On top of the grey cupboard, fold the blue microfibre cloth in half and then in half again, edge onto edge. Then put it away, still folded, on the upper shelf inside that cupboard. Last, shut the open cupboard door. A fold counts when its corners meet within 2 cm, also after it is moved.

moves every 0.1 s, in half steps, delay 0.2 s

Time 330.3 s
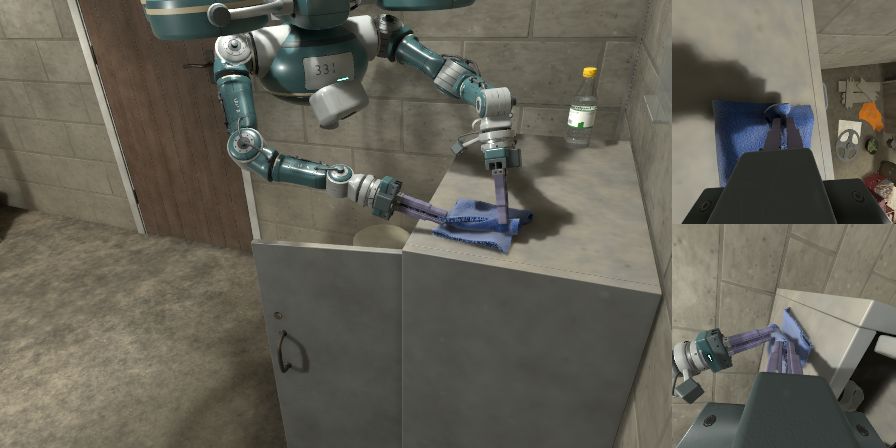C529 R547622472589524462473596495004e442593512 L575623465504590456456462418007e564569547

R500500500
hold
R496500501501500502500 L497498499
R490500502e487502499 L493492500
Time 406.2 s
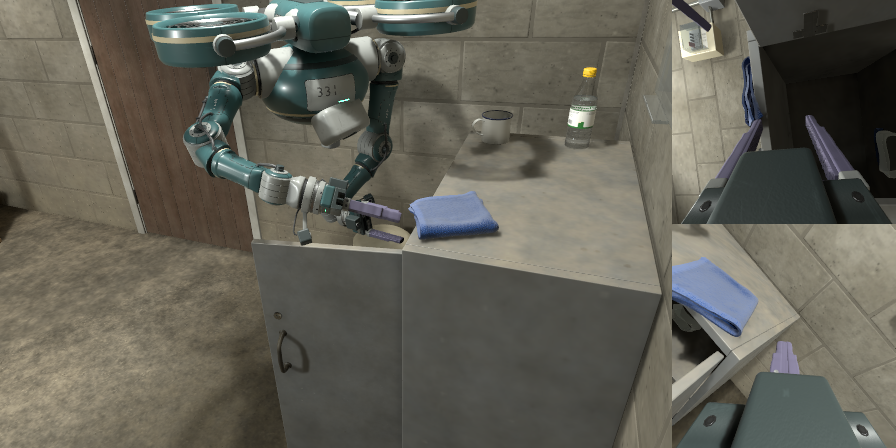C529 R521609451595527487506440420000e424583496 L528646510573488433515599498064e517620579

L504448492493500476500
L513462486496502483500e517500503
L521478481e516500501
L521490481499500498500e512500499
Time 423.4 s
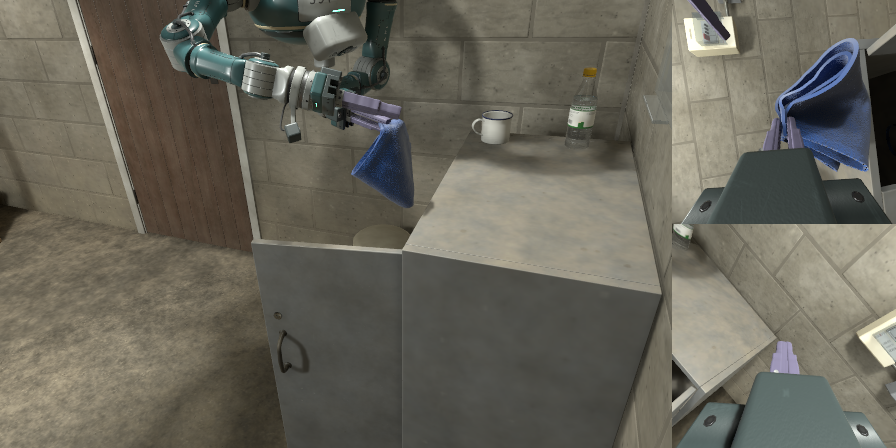C529 R521559451595527487506440420000e424533496 L520582503573515434488599510009e516570582

L497506502
hold
hold
hold
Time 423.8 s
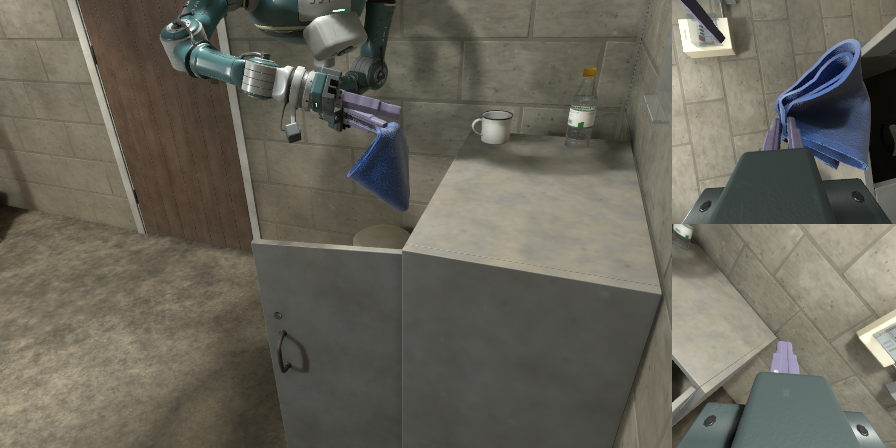C529 R521559451595527487506440420000e424533496 L519583504573517434487598512009e515570582

hold
hold
R501496502502500499500
R504488502501500494500
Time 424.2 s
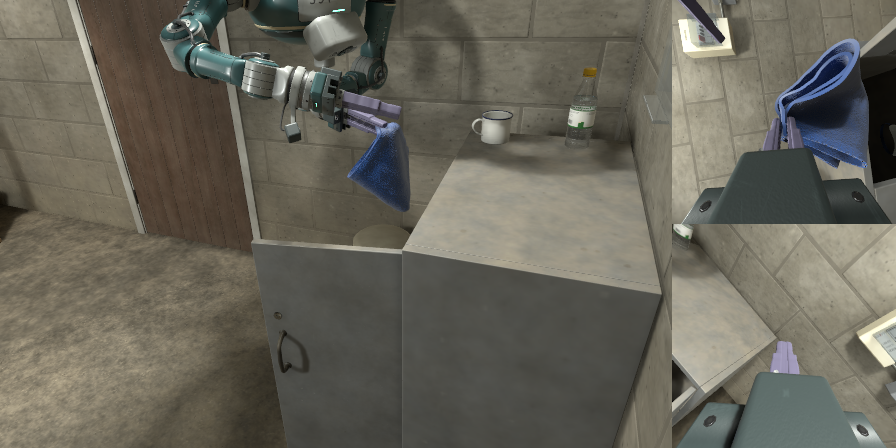C529 R521559451595527487506440420000e424533496 L519583504573517434487598512009e515570582

R508478504502500489500
R515466507501502484500
R517454507504504481500e496500501
R516442506505506475500e494500502
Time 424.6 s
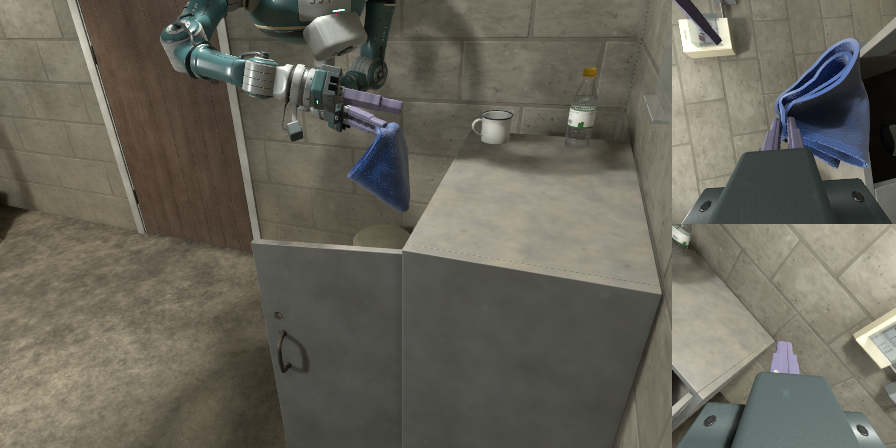C529 R522556452597523487503441419000e424533497 L519583504573517434487599512009e515570582

R514434503507510471500e494502502
R512430496508512470500e493506505
R505428487511518470500e492504503
R497428475513522474500e492504503
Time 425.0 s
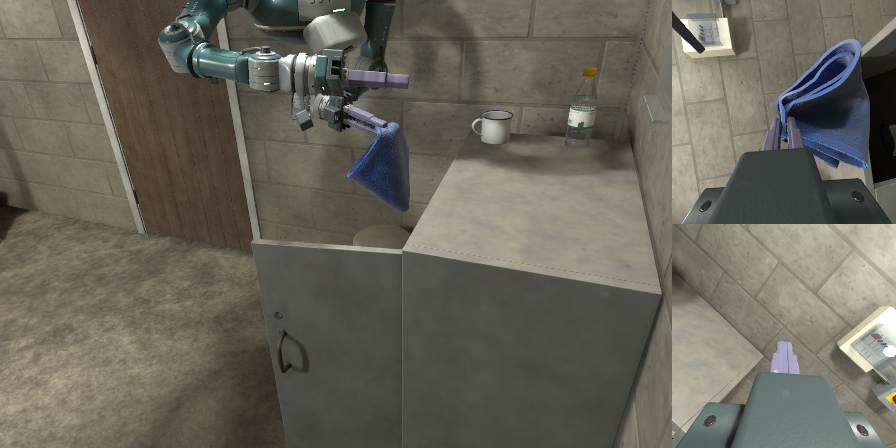C529 R525545453598507483490445417000e423534497 L519583504573517434487599512009e515570582

R487438463516528477500e490498502
R479450452519532485500
R470470443523534494500
R464486437526536502500e489490498
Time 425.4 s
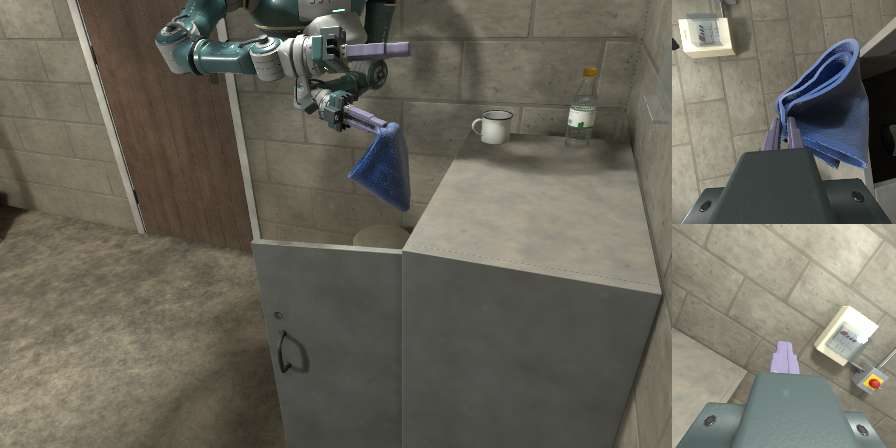C529 R524532447594493468468456416000e422534497 L519583504573517434487599512009e515570582

R457506442530534511500e488484496
R453532453536530524500e486482497
R446556467544526533500e486480497
R437580486554520540500e483476497
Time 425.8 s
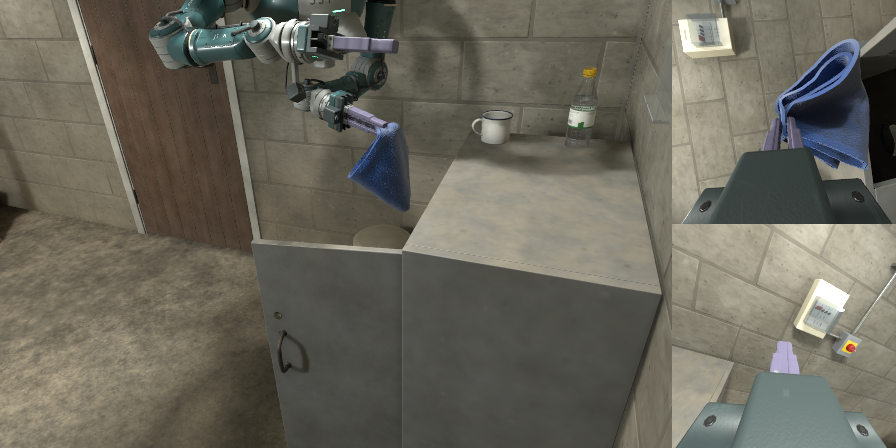C529 R517530436584504446450469419000e419531497 L519583504573517434487598512009e515570582

R424596506561518543500e479470498
R409600524565518545500e476468500
R396600536567522544500
R381592543568528543500
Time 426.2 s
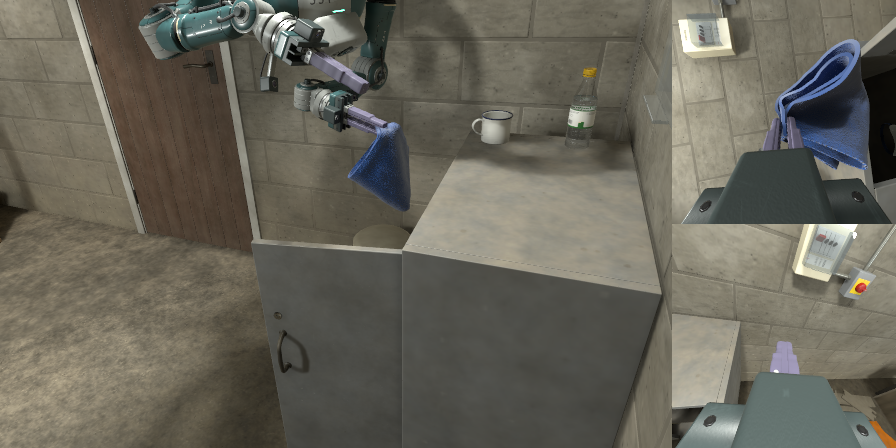C529 R504546434570545445445484418000e416527496 L519583504573517434487599512009e515570582

R372580547567534541500
R368566552562538540500
R371552555557540536500
R378536555550540534500
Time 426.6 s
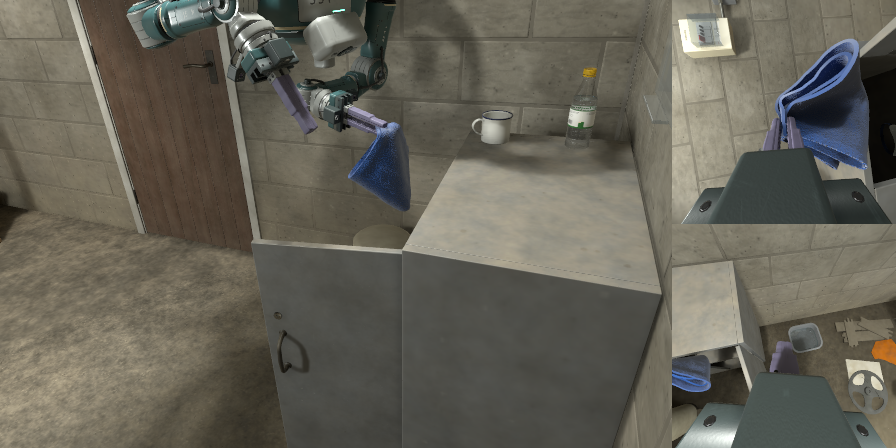C529 R481562442543582462432502427000e411522497 L519583504573517434487599512009e515570582

R389524555544538533500e486482505
R403514550538534530500e488480504
R417506545531530527500
R432502539525524522500
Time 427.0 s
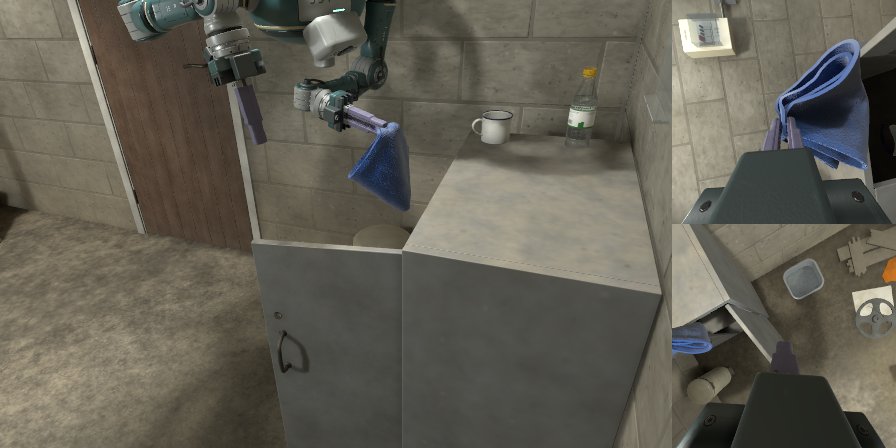C529 R459569453516597484415506447000e407519498 L519583504573517434487599512009e515570582

R450498530519518516500
R466498521512514511500
R484498511507508507500
R493500505
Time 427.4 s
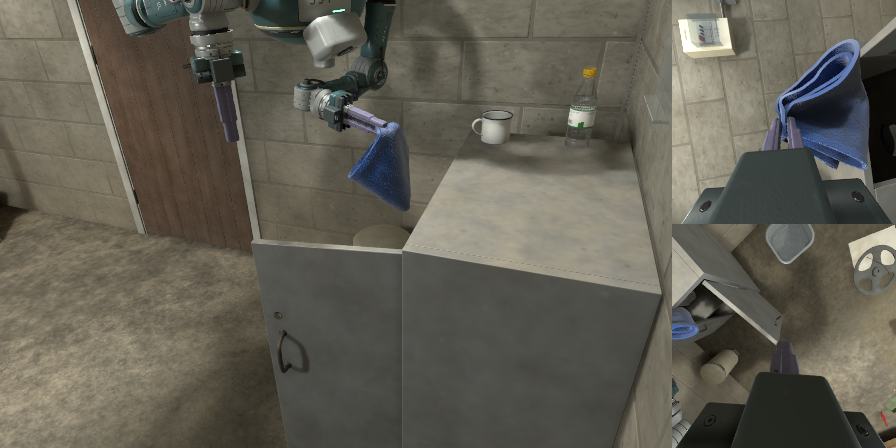C529 R447569460502600498408501461000e405517499 L519583504573517434487599512009e515570582

hold
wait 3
R500502500 L499502498
R500508500e500506500 L499508498e501508497
R500516500e500514500 L500516500e502516499
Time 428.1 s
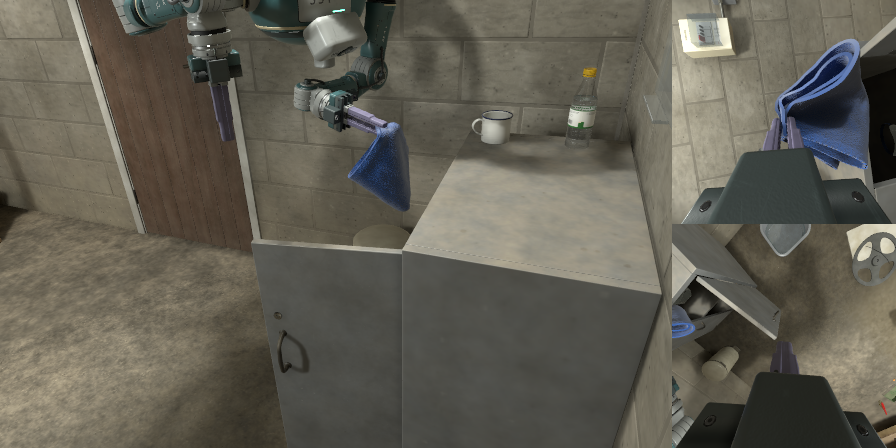C529 R445569461500600500407500463000e405516499 L519583504573517434487599512009e515570582

R500522500e500522500 L500524500e503526501
R500528500e500530500 L500530500e500530500
R500536500e500538500 L500538500e500538500
R500544500e500544500 L500544500e500544500
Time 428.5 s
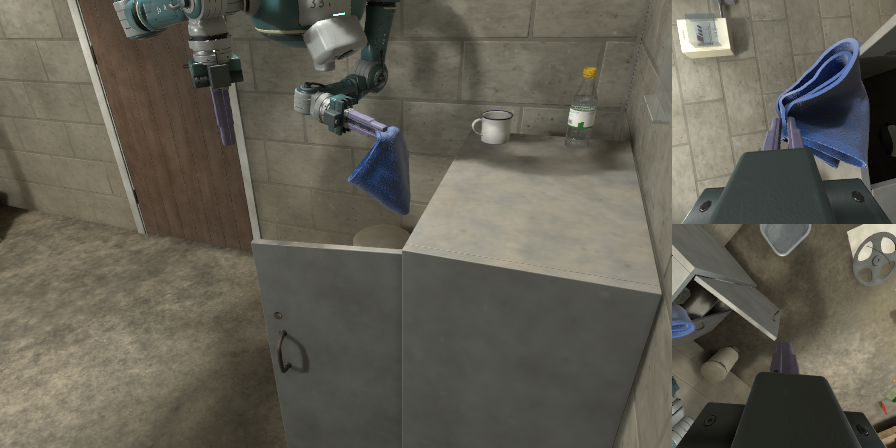C529 R445572461500600500407500463000e405519499 L519586504573517434487598512009e515573582

R500550500e500548500 L500550500e500548500
R500556500e500550500 L500554500e500548500
R500560500e498552501 L500558500e500548500
R500556500e498550501 L500556500e500548500
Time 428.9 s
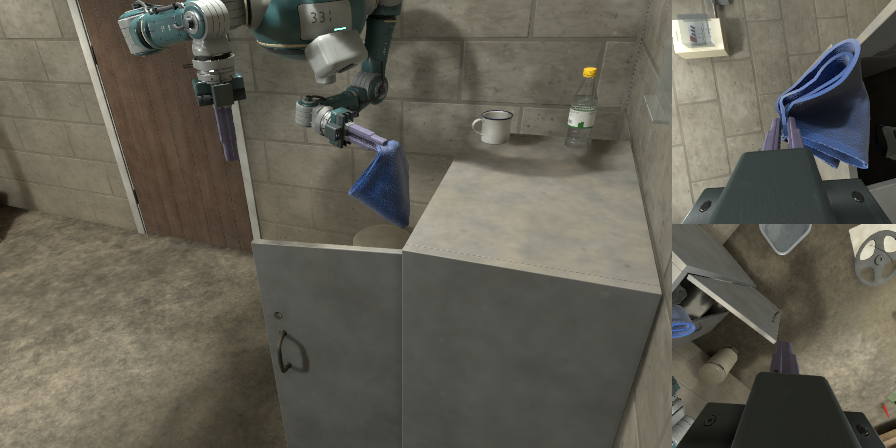C529 R445580461500600500407500463000e405527499 L519595504573517434487599512009e515581582

R500548500e500548500 L500550500e498548501
R500544500e500548500 L498544501e498548501
R500548500e500548500 L498548501e500548500
R500550500e500550500 L500550500e500548500
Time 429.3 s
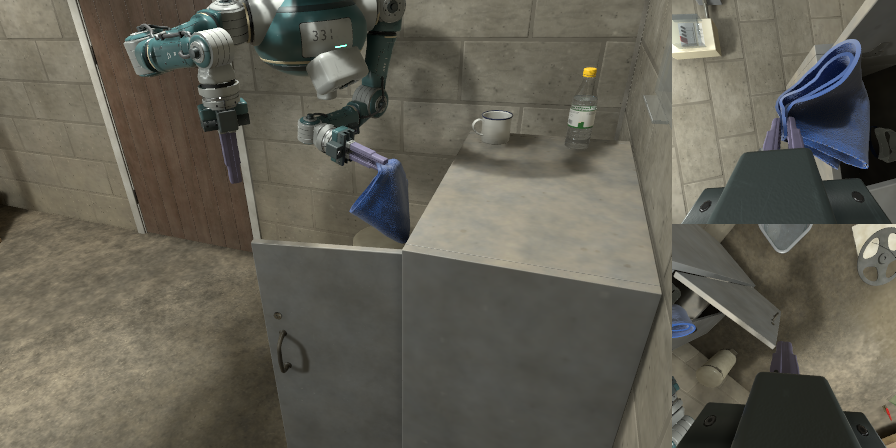C529 R445591461500600500407500463000e405537499 L519605504573517434488599512009e515590582

R500546500e500546500 L500546500e500546500
R500542500e500544500 L500542500e500546500
R500546500e500546500 L500544500e500546500
R500546500e500548500 L500546500e500548500
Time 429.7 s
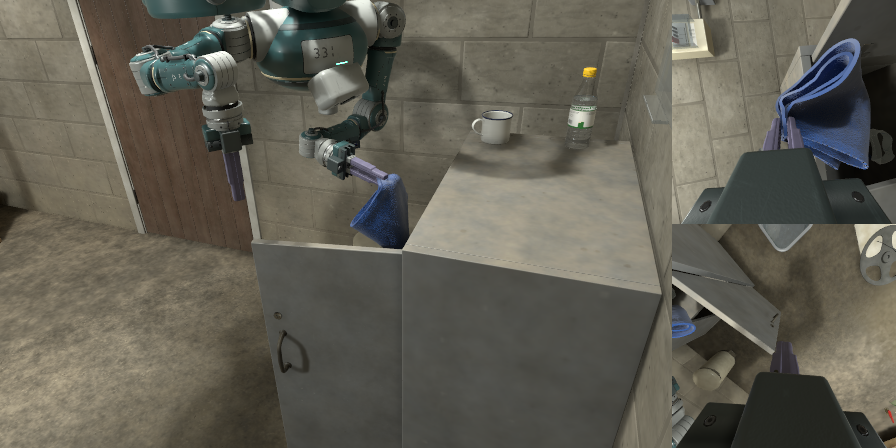C529 R445600461500600500407500463000e405546499 L519615504573517434487599512009e515599582

R500548500e500548500 L500548500e500548500
R500546500e500548500 L500548500e500548500
R500550500e500548500 L500550500e500548500
R500548500e500546500 L500548500e500548500
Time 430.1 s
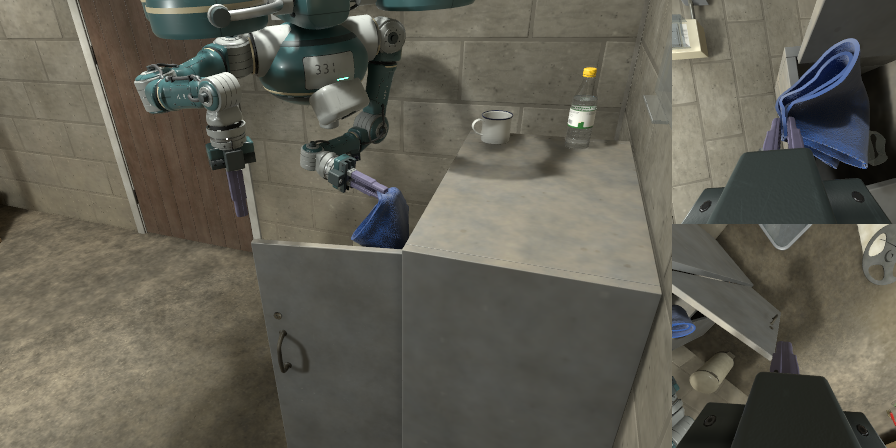C529 R445609461500600500407500463000e405555499 L519623504573517434487599512009e515608582

R500550500e500548500 L500550500e500548500
R500546500e500548500 L500548500e500548500
R500544500e500548500 L500546500e500546500
R500544500e500546500 L500544500e498546501
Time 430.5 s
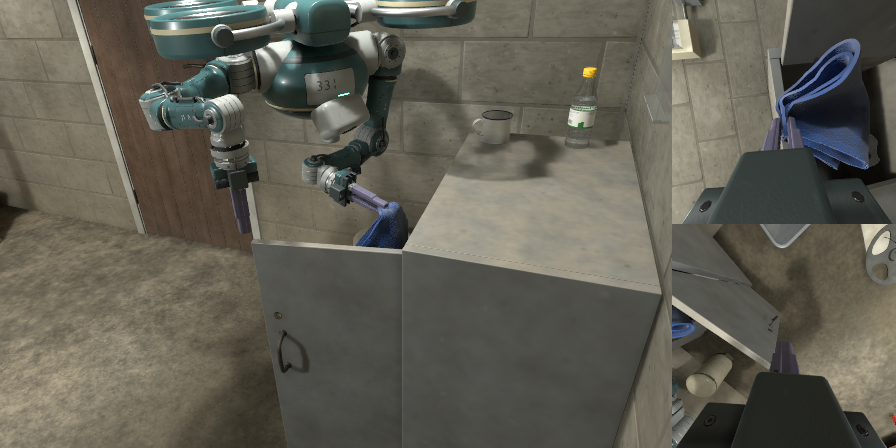C529 R445618461500600500407500463000e405564499 L519633504573517434487599512009e515618582

R500548500e500546500 L500546500e498546501
R500546500e500546500 L500546500e500546500
R500548500e500546500 L500548500e500546500
R500546500e500546500 L500546500e500546500
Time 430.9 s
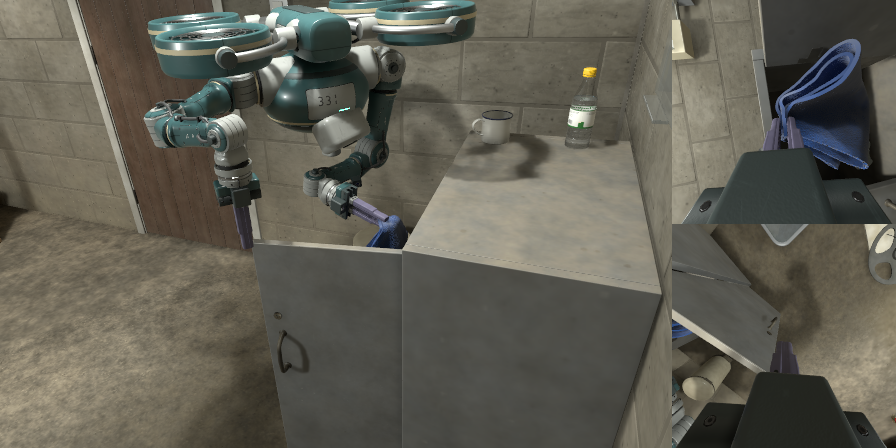C529 R445627461500600500407500463000e405573499 L519642504573517434487599512009e515627582

R500548500e500546500 L500548500e500546500
R500544500e500546500 L500544500e500546500
R500544500e500546500 L500544500e500546500
R500544500e500546500 L500544500e500546500
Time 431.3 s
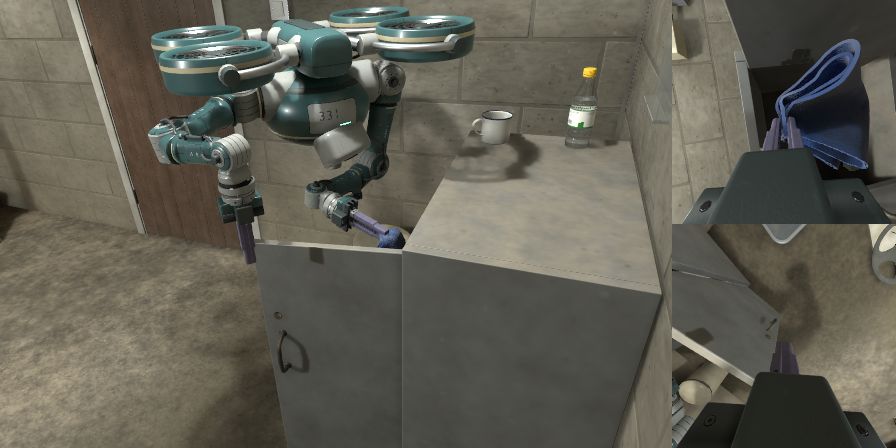C529 R445636461500600500407500463000e405582499 L519651504573517434487599512009e515636582

R500546500e500546500 L500546500e500546500
R500548500e500546500 L500548500e500546500
R500548500e500546500 L499548498e500546500
R500546500e500546500 L500548500e500546500
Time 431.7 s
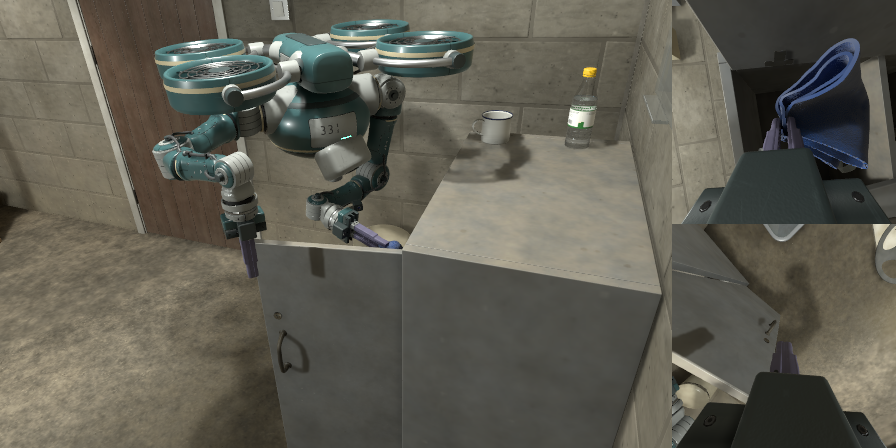C529 R445645461500600500407500463000e405591499 L519660504573517434487599512009e515645582

R500544500e500544500 L500544500e498546501
R500544500e500546500 L500544500e501546502
R500544500e500546500 L500544500e500546500
R500544500e500546500 L500544500e500546500
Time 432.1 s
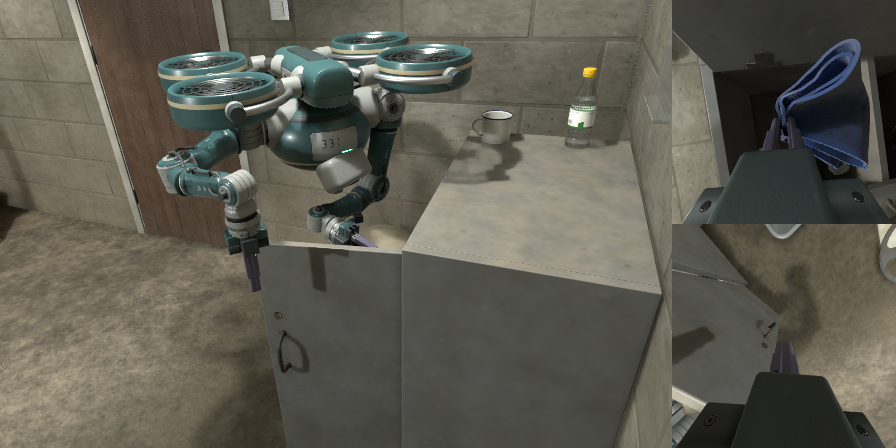C529 R445654461500600500407500463000e405600499 L519669504573517434487599512009e515654582

R500542500e500544500 L500542500e500546500
R500536500e500542500 L500536500e500546500
R500528500e500534500 L500528500e500540500
R502522499e500526500 L500522500e500528500
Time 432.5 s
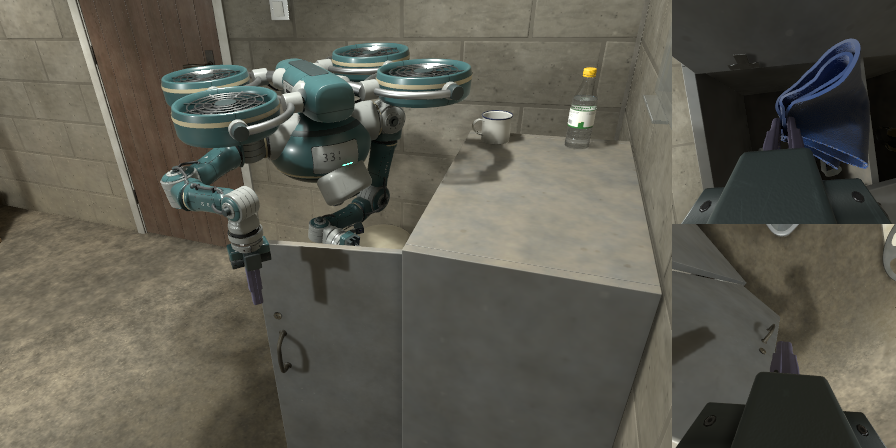C529 R445663461500600500407500463000e405609499 L519677504573517434487599512009e515663582

R500514500e500514500 L500516500e500516500
R500508500
hold
hold
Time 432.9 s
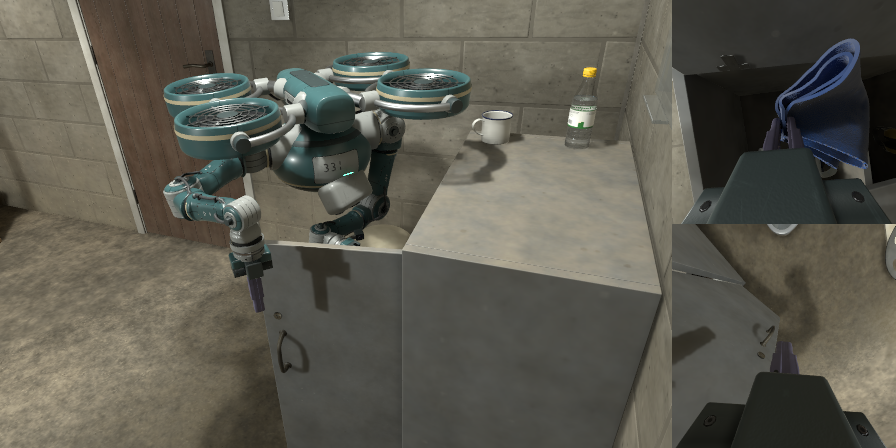C529 R445667461500600500407500463000e405614499 L519682504573517434487599512009e515669582

hold
hold
hold
hold
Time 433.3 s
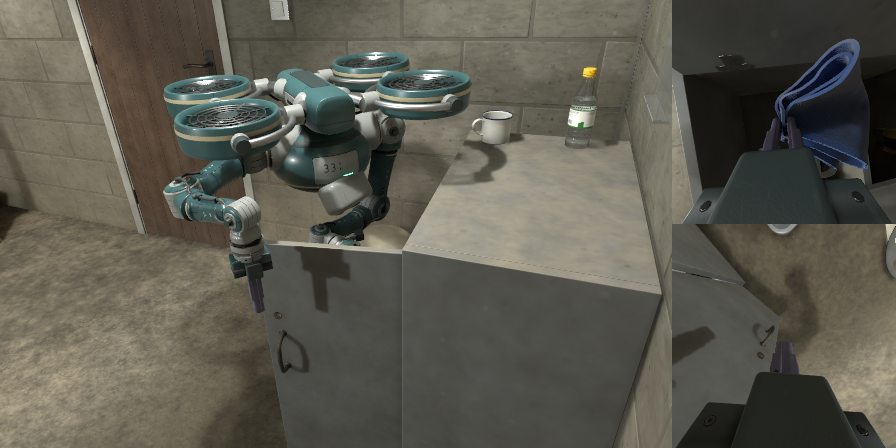C529 R445667461500600500407500463000e405614499 L519682504573517434487599512009e515669582

hold
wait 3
L508500497
L515500494501498502500
L533498487501496502500
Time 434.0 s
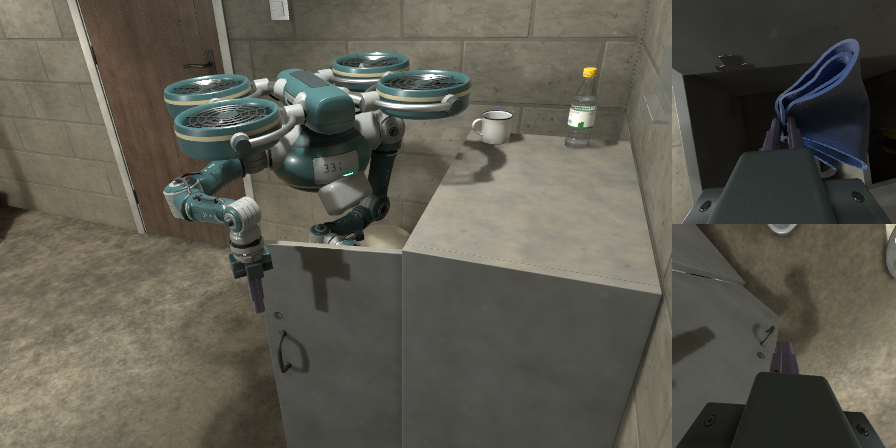C529 R445667461500600500407500463000e405614499 L519682504573517434487599512009e515669582

L545498484501496502500
L557498480501494502500
L563498478501494502500
L565498477501494502500
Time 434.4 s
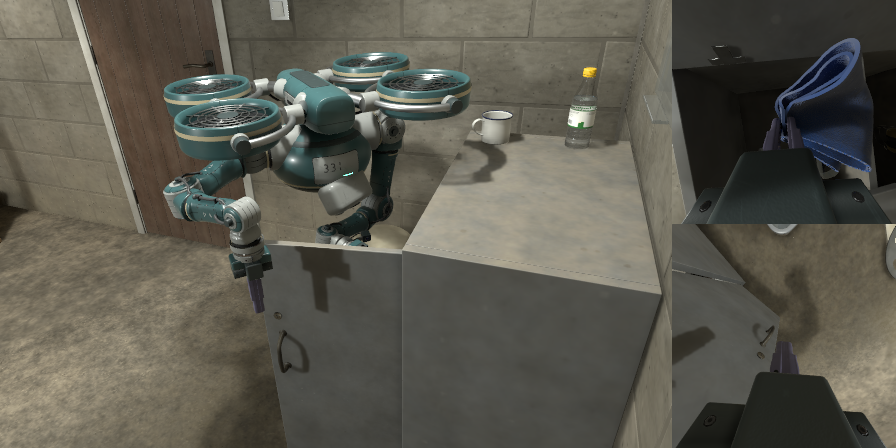C529 R445667461500600500407500463000e405614499 L525682501574518436486598512009e518669581

L566498476502494503500
L568500475503496505500
L571500473505496507500
L573500472505498507500
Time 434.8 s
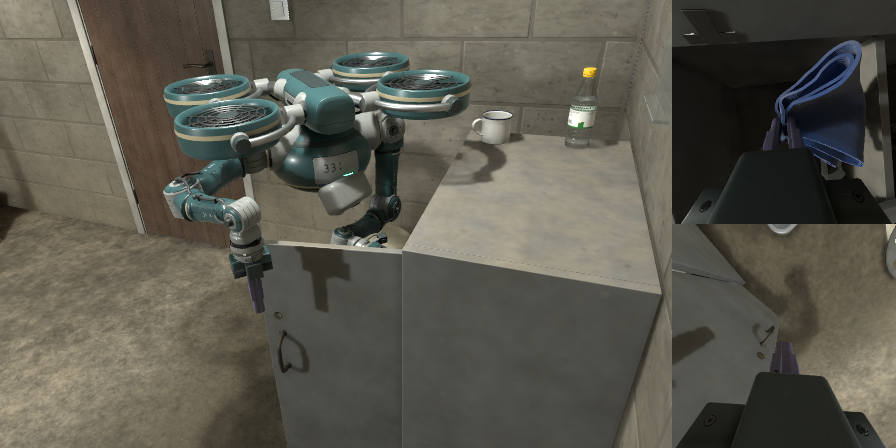C529 R445667461500600500407500463000e405614499 L538681497577520439485598512009e524669579

L574500470505498507500
L574500470505498507500
L574500470505498507500
L571500466503500505500
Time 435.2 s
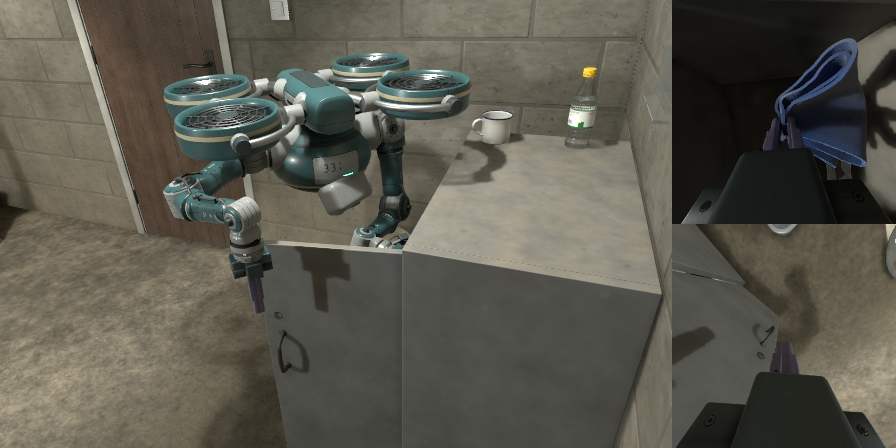C529 R445667461500600500407500463000e405614499 L553681491577524441480597515009e531669577

L566502462503500505500
L563504457
L560504453502500503500
L557504453
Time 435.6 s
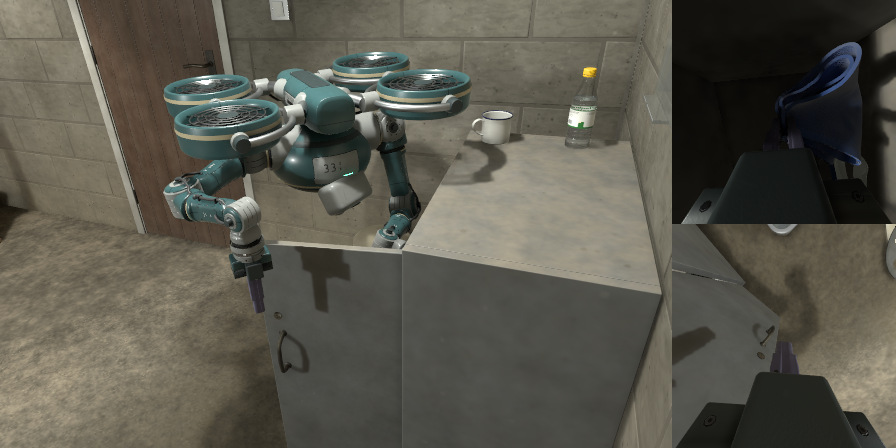C529 R445667461500600500407500463000e405614499 L566681485576528442477596517009e537667573

L557502453502500503500
L556504454502500503500
L554506455502500503500
L546508461502500503500
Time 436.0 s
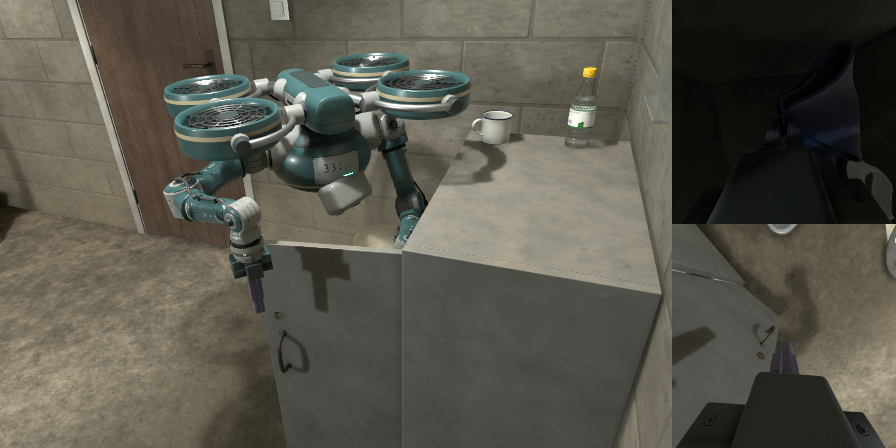C529 R445667461500600500407500463000e405614499 L578682476576530442476595518009e541664566

L538510467
L529512475502502503500
L524516479
L519518485502500503500
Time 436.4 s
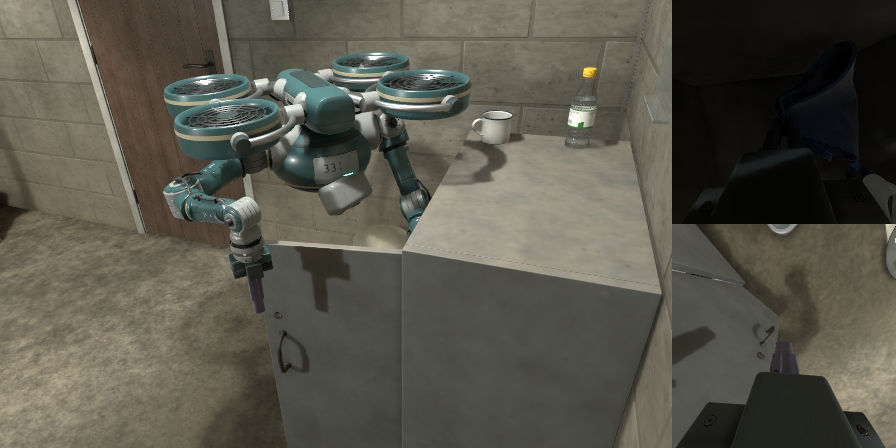C529 R445667461500600500407500463000e405614499 L586684468576531443475595518009e544659559

L512522489
L502528496502500503500
L497534502
L493536505
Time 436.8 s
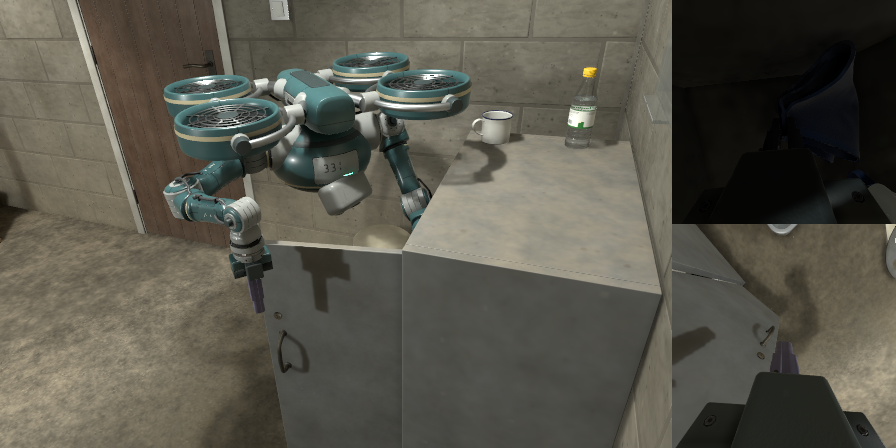C529 R445667461500600500407500463000e405614499 L590687465575533443474594519009e544656554

L493536507504500502500
L490536507
L487536509503500505500
L486538512503500505500
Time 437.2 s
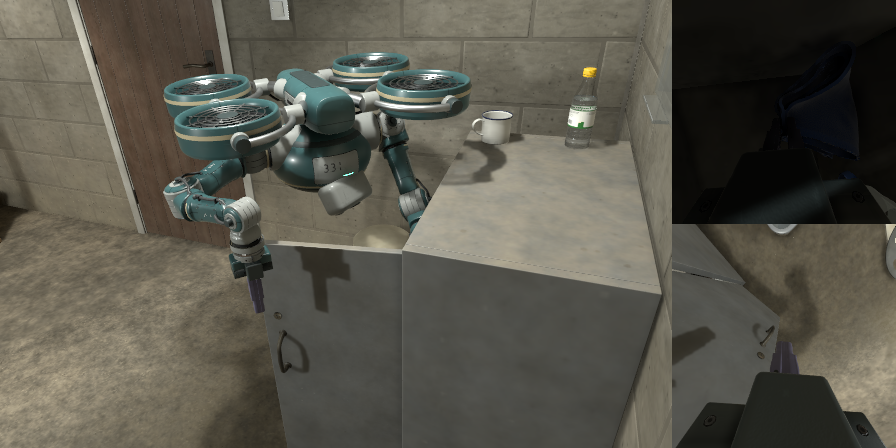C529 R445667461500600500407500463000e405614499 L589694466575534443473594521009e542656553

L485538513503500505500
L485538513503500505500
L482536513503500505500
L481534515
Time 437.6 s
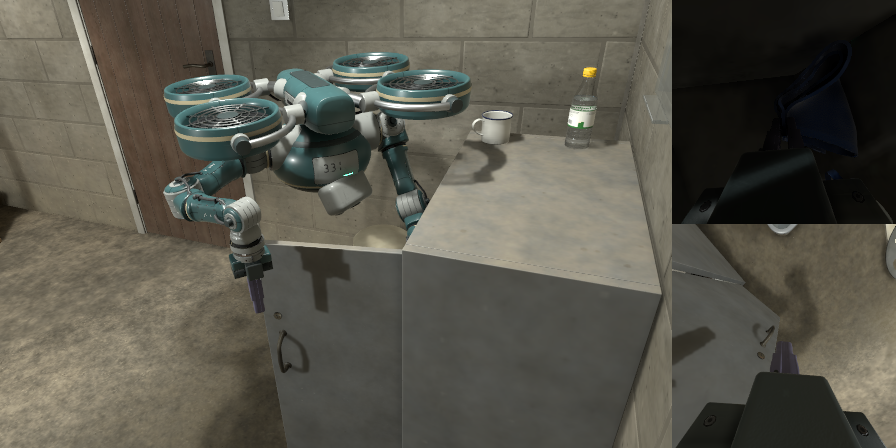C529 R445667461500600500407500463000e405614499 L586701469574537444470593522009e540657553

L478532518502500503500
L476530521502500503500
L473528524502500503500
L470526523502500503500
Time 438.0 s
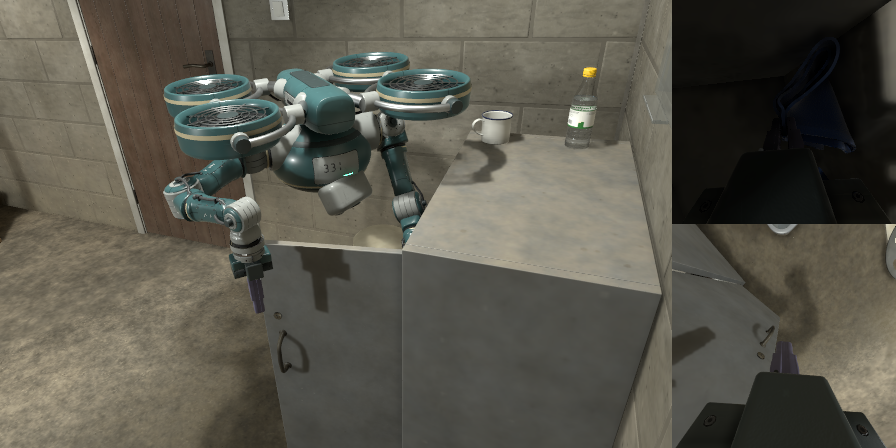C529 R445667461500600500407500463000e405614499 L582708472573539444468592524009e538658554

L470528523502500503500
L470528523502500503500
L471528525504500502500
L471528525504500502500
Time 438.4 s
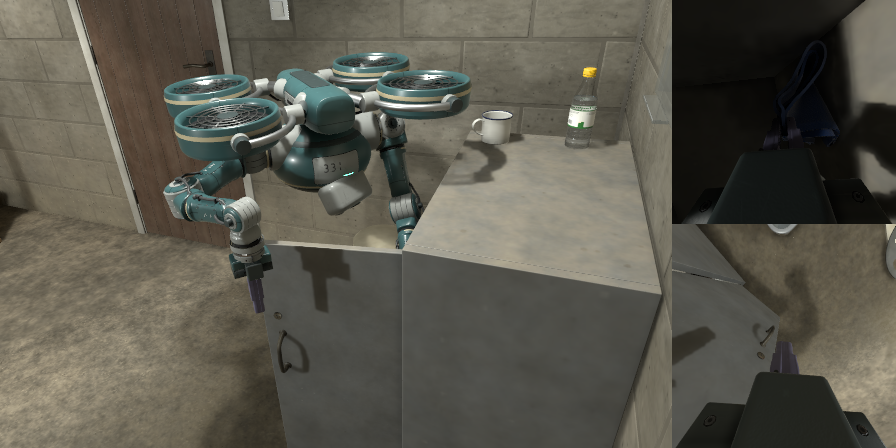C529 R445667461500600500407500463000e405614499 L576713476572541444467591525009e536661558

L471528525502500503500
L473528524503500505500
L473528524503500505500
L472528522503500505500
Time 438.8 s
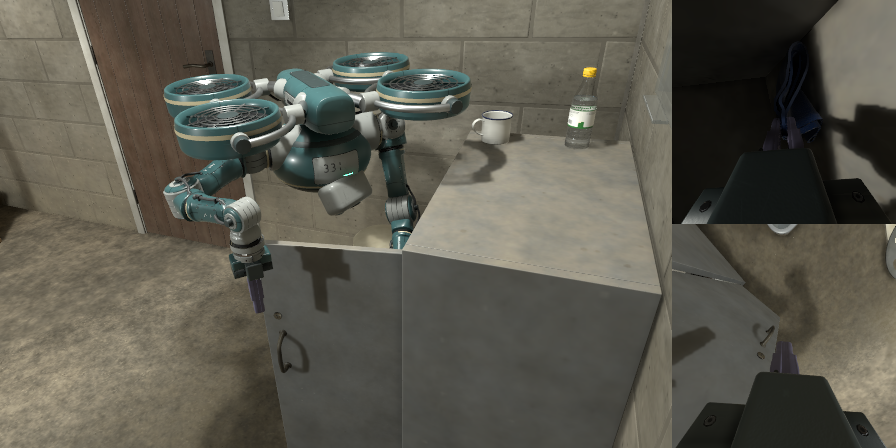C529 R445667461500600500407500463000e405614499 L571718481572543445466590526009e533663561

L470530523503500505500
L472528522503500505500
L476526521503500505500
L479524519
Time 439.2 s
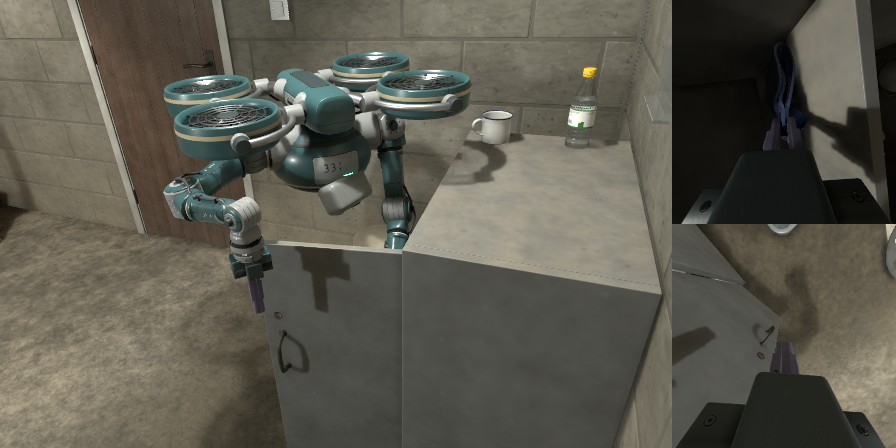C529 R445667461500600500407500463000e405614499 L565724485570546446463589528009e531664563

L480522516502500503500
L481522515505500504500
L482518513
L488514511
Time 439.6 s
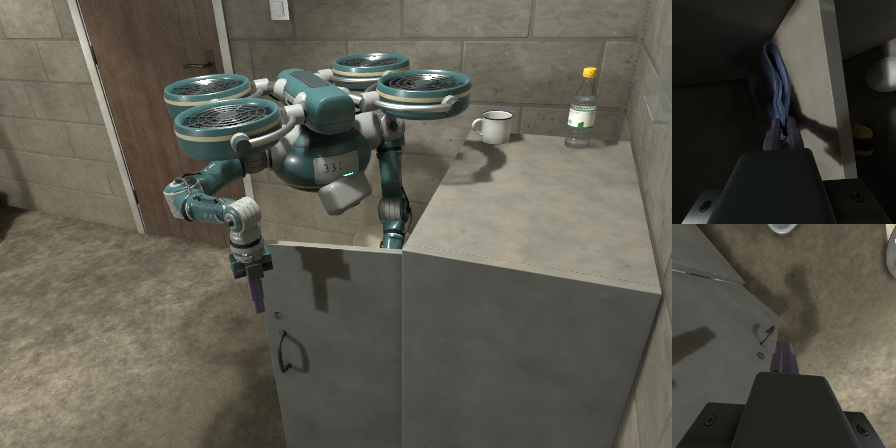C529 R445667461500600500407500463000e405614499 L561728489569548447461588529009e529665564

L492510506501500502500
hold
hold
L500500500
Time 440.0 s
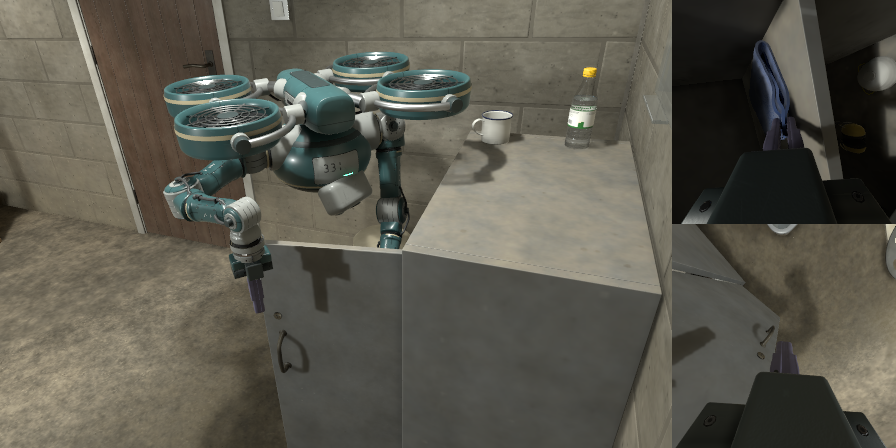C529 R445667461500600500407500463000e405614499 L559730491569550447460587530009e527665564

hold
hold
hold
hold
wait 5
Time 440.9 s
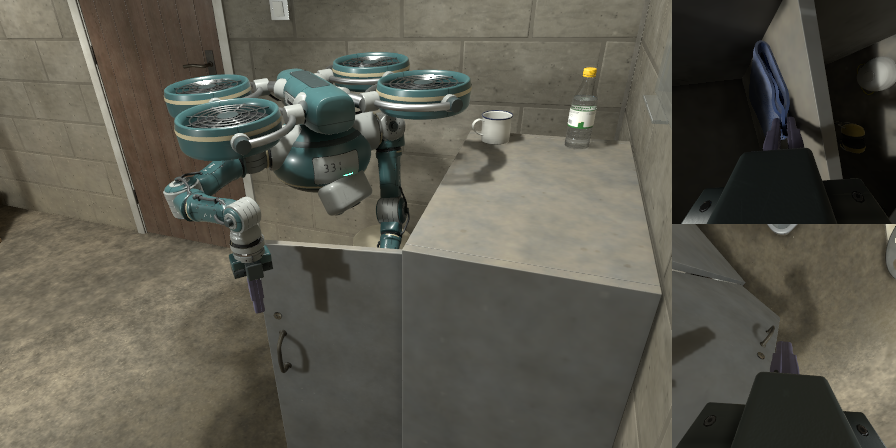C529 R445667461500600500407500463000e405614499 L559730491569550447460587530009e527665564

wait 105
L502494499
L505486497
L508476494
L512470492
L512468489
L514468488
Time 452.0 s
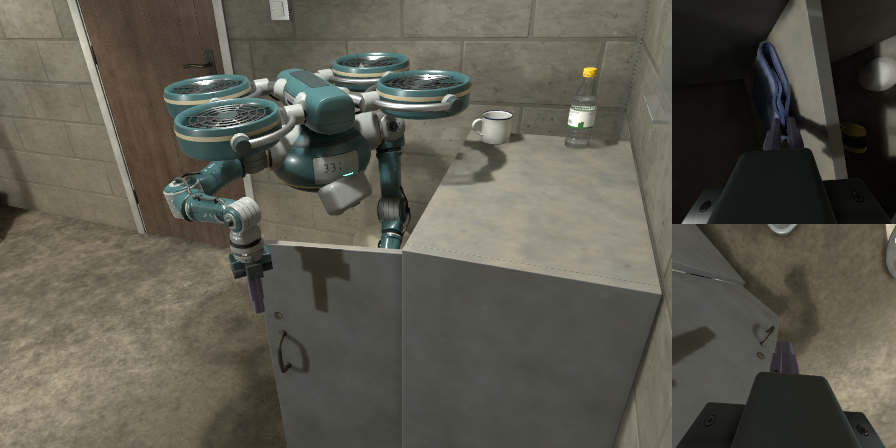C529 R445667461500600500407500463000e405614499 L560728490569550447460586530009e528666566

L517470486
L520470484501500502500e520496498
L522470482e522494492
L522470482e520496494
